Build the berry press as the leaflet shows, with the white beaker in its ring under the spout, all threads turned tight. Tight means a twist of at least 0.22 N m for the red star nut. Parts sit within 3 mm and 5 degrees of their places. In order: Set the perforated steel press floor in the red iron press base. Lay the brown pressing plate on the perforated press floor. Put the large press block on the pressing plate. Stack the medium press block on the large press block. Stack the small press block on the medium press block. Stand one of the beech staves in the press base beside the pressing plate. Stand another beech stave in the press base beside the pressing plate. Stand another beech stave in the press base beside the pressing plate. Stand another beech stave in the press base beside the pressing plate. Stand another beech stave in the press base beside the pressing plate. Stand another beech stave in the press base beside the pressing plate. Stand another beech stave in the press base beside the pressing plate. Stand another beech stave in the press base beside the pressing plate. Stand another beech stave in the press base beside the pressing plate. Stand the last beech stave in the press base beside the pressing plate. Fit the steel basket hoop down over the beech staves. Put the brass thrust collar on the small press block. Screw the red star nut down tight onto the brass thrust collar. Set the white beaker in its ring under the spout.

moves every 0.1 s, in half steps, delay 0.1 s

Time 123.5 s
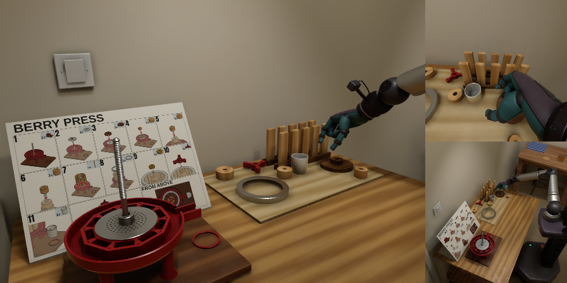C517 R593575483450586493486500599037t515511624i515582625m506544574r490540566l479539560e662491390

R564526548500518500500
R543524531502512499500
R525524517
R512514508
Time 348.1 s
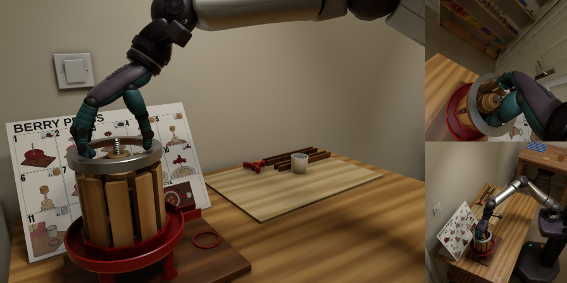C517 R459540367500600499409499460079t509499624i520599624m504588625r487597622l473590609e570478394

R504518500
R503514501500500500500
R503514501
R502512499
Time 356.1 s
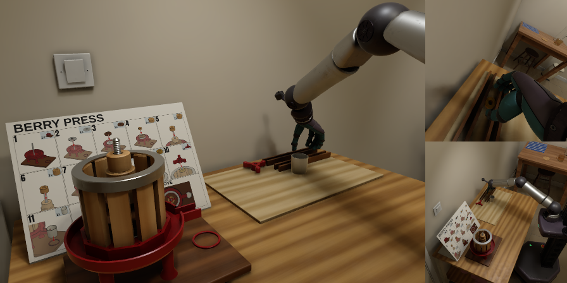C517 R577586510485596523586501550056t515512624i521582625m504582625r487583622l473585609e583493407

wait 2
Rt500497501i500504501m500495499r500499500
Rt500490501i498511501m500482489r501484495l501493501
Rt500485500i496518499m501468472r501468480l504470494
Rt500482499i495517498m502467460r502460457l506456474
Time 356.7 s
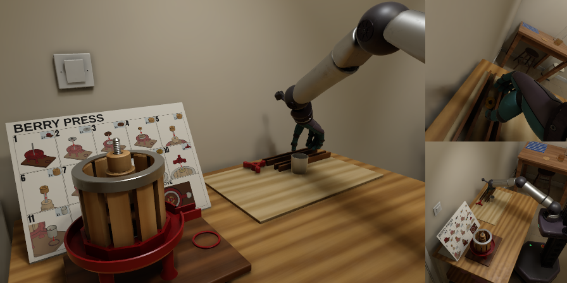C517 R577586510485596523586501550059t515505625i520590626m504570619r488574619l473581609e583493407

Rt500487498i496510498m502480462r502473454l505463455
Rt500491498i498505499l502483461
Ri499503499l501498478
Rt500497499m500500496l500501492
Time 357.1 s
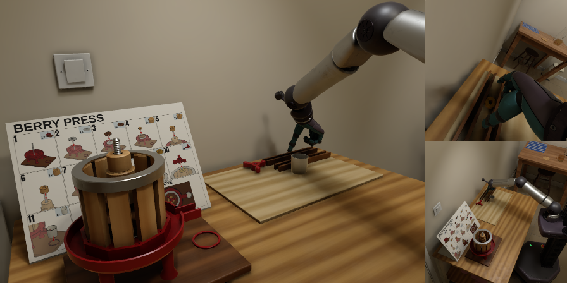C517 R577586510485596523586501550069t515490623i515604624m506544577r490540571l478538566e583493407

Rt500509501i500491501m500500498r500501496l500501495
Rt500516501i500488501
Rt500516501i500487501
Rt500512500i500488500
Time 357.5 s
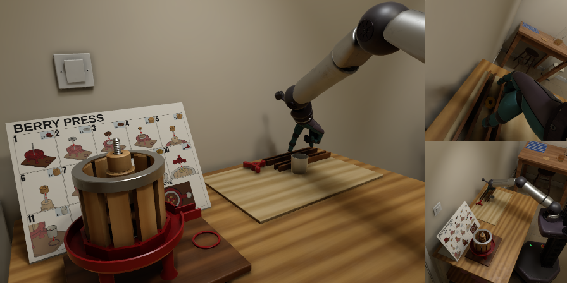C517 R577586510485596523586501550054t515500624i515594625m506544574r490540567l478539560e583493407

Rt500513500i500488500
Rt500507500i500489500
Rt500506500i500495500
Rt500503500i500496500
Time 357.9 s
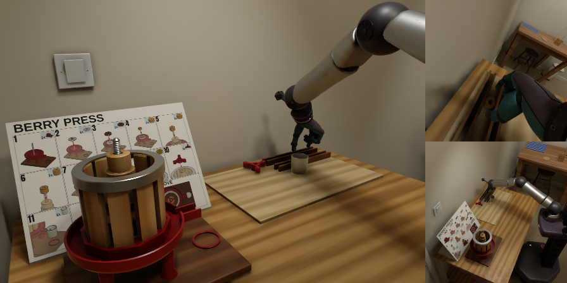C517 R577586510485596523586501550035t515512624i515581625m506544574r490540567l478539560e583493407

Rt500503500i500497500
Rt500499500i500499500
Rt500504500i500494500m500500499r500500499l501500499
Rt500499500i500499500m500500501l501500500
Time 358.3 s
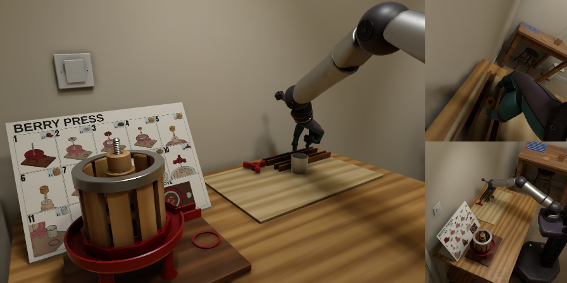C517 R577586510485596523586501550031t515514624i515577626m506544574r490540566l478539559e583493407

Rt500506499i500494499m500500499l501500499
R500506500t500501500i500502500m500500501l500500501
R500514500
R501524497501500497500
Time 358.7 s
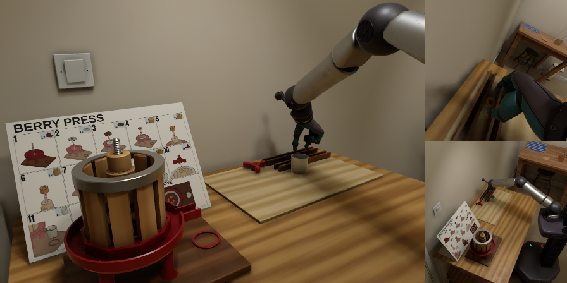C517 R577588510485596523586501550028t515517624i515576625m506544575r490540566l478539560e583494407

R501526497t500499500
R500528496
R501528497
R501524497
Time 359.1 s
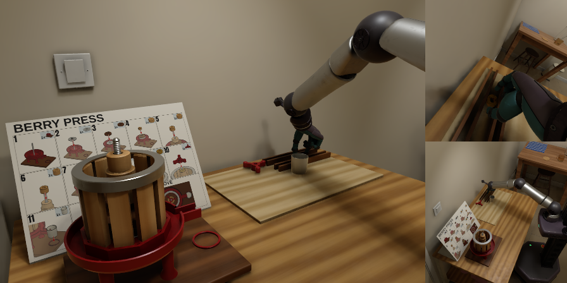C517 R577593510486596524586500550029t515516624i515577626m506544575r490540566l478540560e582498408

R501522497
R501514497502502499500
hold
hold
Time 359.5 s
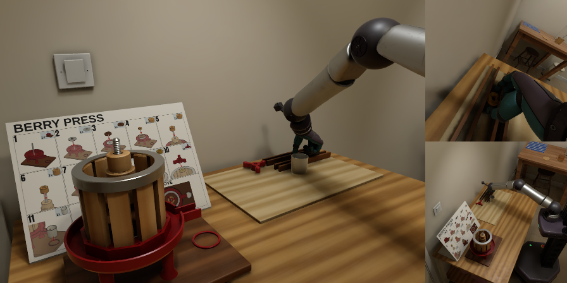C517 R578595510486596524587500550029t515516624i515577626m506544575r490540566l478540560e581500408

R499498498500500500500
hold
hold
Rt500505500i500495500
hold
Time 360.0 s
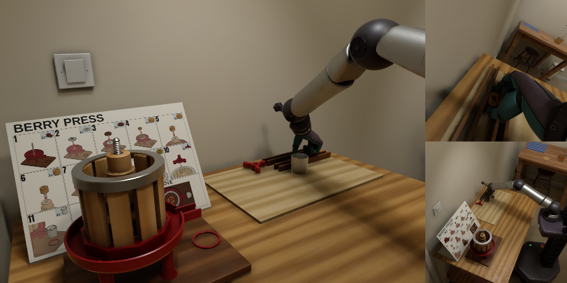C517 R577595510486596524587500550026t515518624i515575626m506544575r490540566l478540560e581500408

Rt500505500i500495500
Rt500504500i500495500
Rt500504500i500495500
Rt500504500i500494500
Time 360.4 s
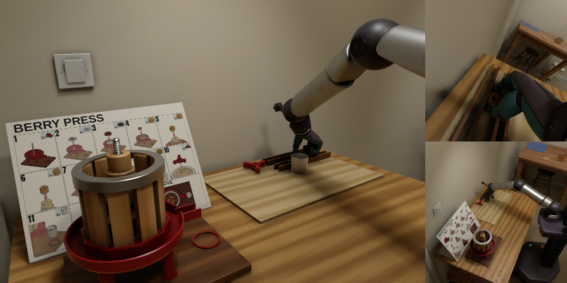C517 R577595510486596524587500550020t515522624i515570626m506544575r490540566l478540560e581500408

Rt500504500i500494500
Rt500504500i499500500
Rt500501500i500497499
Rt500506499i501492498m500500498r500500499l501500499
Rt501510498i502487497m500500497r500500497l501500497
Rt501513497i502486496
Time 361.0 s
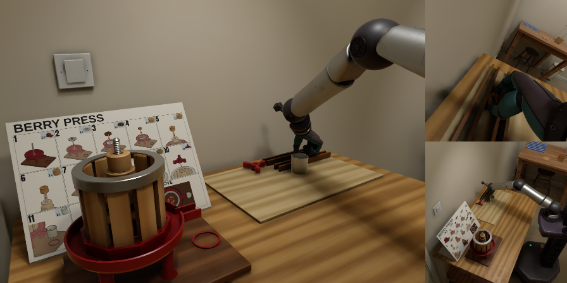C517 R577595510486596524587500550016t515524625i515566625m506544573r490540565l479540559e581500408

R501496497m500500497r500500497
R501484497t501514496i501487496m500500497r500500497l501500498
R501468497m500500497l501500498
R499450494m500500497r500500497l500500498
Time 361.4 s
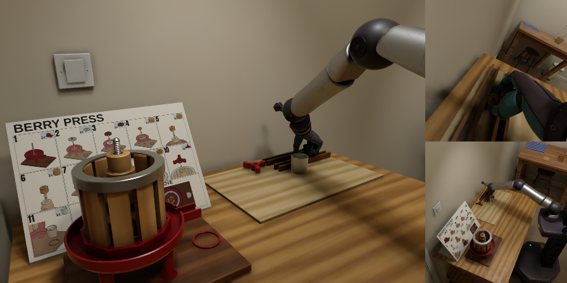C517 R577594510486596524587500550015t516524624i515565625m506544570r490540561l479540556e581499408

R494438487m500500497r500500497l500500498
R477432469500494500500
R460428450500490500500m500500497r500501497l500501498
R441428430500486500500e480406452
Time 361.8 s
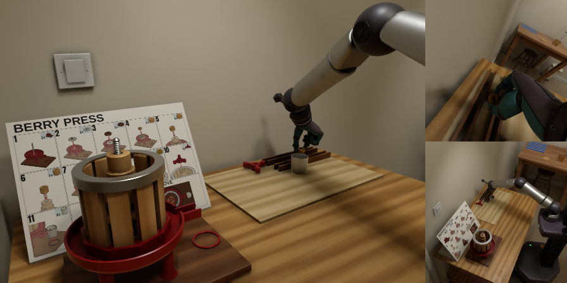C517 R574582506486596524585500552015t515525624i515565625m507544566r490540558l479540554e580487404

R433432416500484500500m500500497l500501498e479406444
R425436409500482500500e478410438
R424440405500482500500t500514497m500501498r500501499l500501498
R423442403498482501500
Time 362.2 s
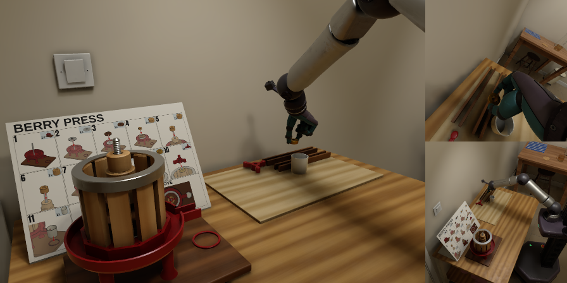C517 R563572493484596523580499559015t515525624i515565625m507544564r490541557l478541552e576471393

R423446403497482499500
R423448403498484501500r499502499
R421450404500484500500e488446435
R421450404500484500500
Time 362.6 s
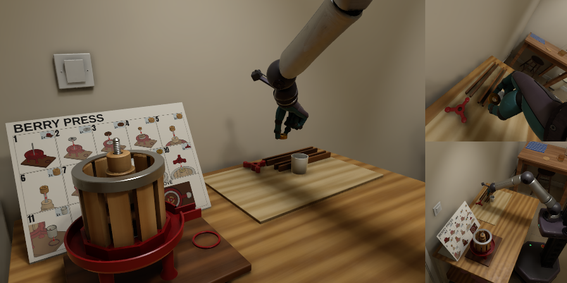C517 R547562474481596521573500568015t514525624i515565625m507545563r490543556l478542551e572459380

R421450404500484500500
R423452403500484500500
R423454403498482501500
R422456402497482499500
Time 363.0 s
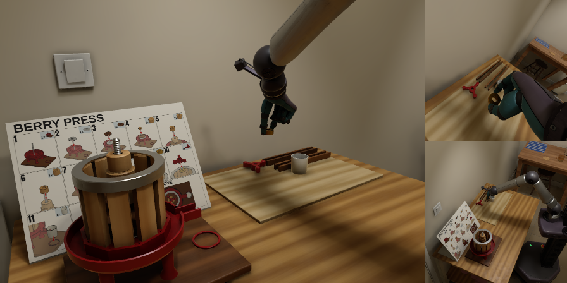C517 R533553457479596519566499575015t514525624i515565625m507545563r489543556l478542550e571451369

R422456402497484499500e502470451
R420456402500484500500e503474454
R421456404500484500500
R421458404500484500500
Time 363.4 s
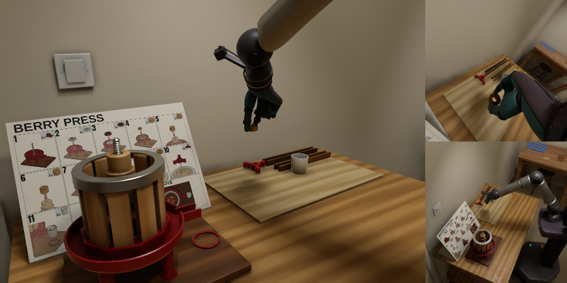C517 R520547442478596517559500581015t514525624i515565625m507545563r489543556l478542550e571446360

R420458402498484501500
R420458402500482500500
R422460402500482500500
R422462402500482500500
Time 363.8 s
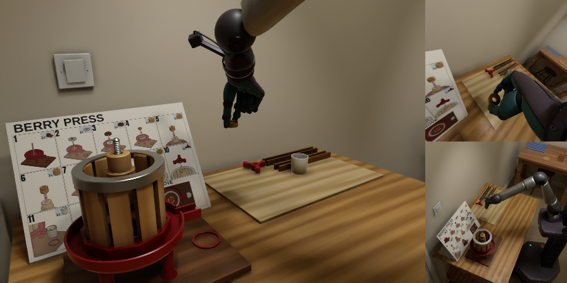C517 R505540424476596514550499587015t514525624i515565625m507545563r489543556l478542550e570444352

R422462402498484501500
R419464401498484501500e486500480
R420464402498484501500
R420466402500482500500
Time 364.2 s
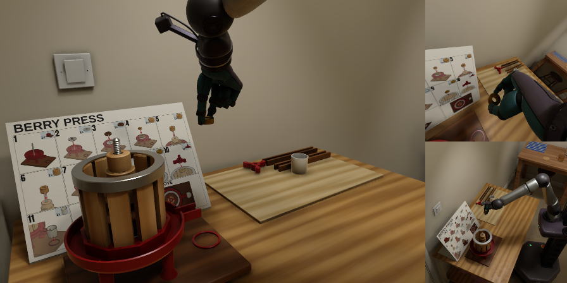C517 R489532404475596511540500592015t514525624i515565625m507545563r489543556l478542550e568443347

R420466402500482500500
R419468401500482500500
R419470401500482500500
R420474402501480502500
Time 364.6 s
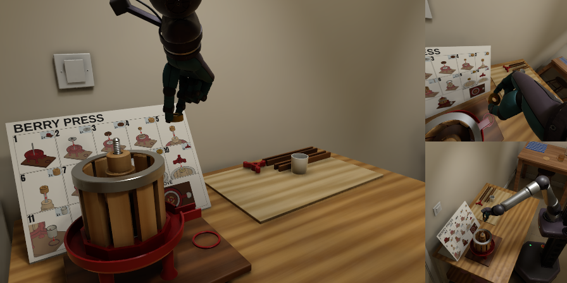C517 R474527387474596508529500596015t514525624i515565625m507545563r489543556l478542550e563445343

R424478407499480503500
R434486418499482503500t502514497i502487497e466522487
R448496434500486500500
R467508456500492500500
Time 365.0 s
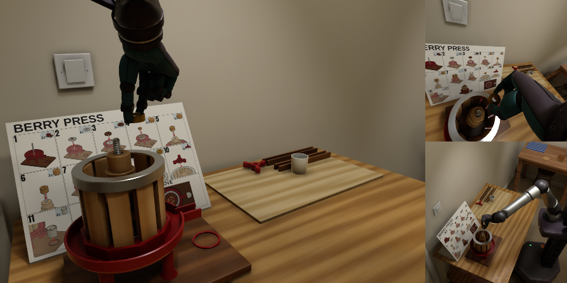C517 R461524372473596505519500598015t515525624i515566626m507545563r489543556l478542550e557449340

R485516476
R496512491
hold
hold
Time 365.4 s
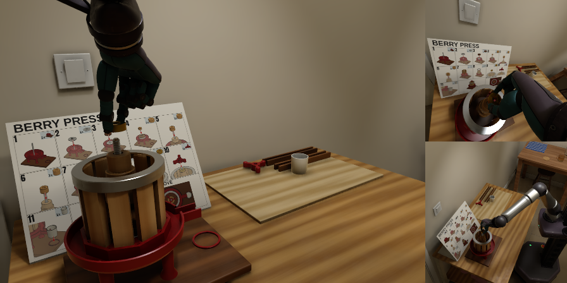C517 R458527369473596505517500598015t515525624i515566626m507545563r489543556l478542550e555451339

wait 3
R505498502
hold
R505498502
hold
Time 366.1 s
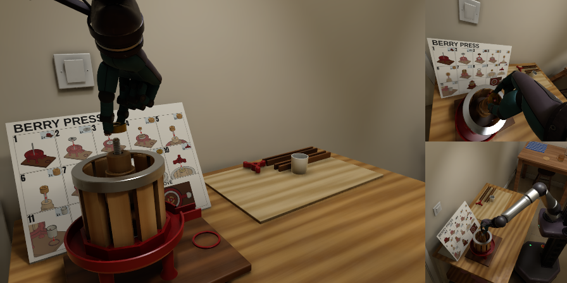C517 R459527369473596505517500598015t515525624i515566626m507545563r489543556l478542550e555450339

R504498500
hold
R504500500
R502506499502500499500
R499516498506500499500
R497524499
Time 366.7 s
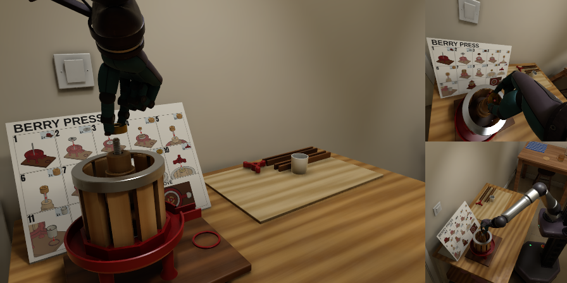C517 R458528369473596506517498598015t515525624i515566626m507545563r489543556l478542550e554451339

R500528500
R503530501
R504530500
R502526499
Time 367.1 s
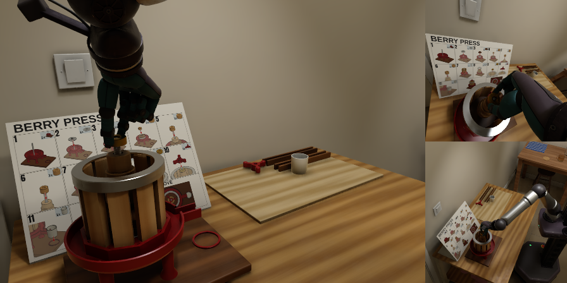C517 R458534369473596508517497598015t515525624i515566626m507545563r489543556l478542550e552453338

R503520501
R503512501
R504506500
hold
